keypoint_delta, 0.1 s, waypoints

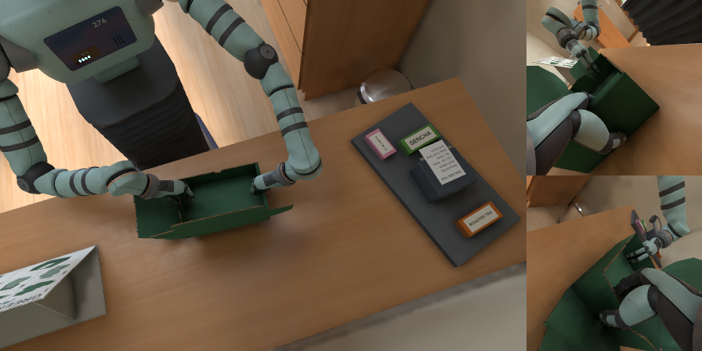R -264 931 271, 4 98 -20, 98 0 21, 14, tips 13 27 105, 18 54 105, 3 53 106. L -35 963 309, -12 99 -4, 96 12 25, 4, tips 11 -30 104, 21 -46 105, 4 -47 104. Base. Camera 983, -3 94 34, 100 3 0

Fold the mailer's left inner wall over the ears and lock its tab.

R499509500511500500493500497t500505500i500495500m500494500 L499503500497499501505500503t502483493i496514493m500505498 B500500500
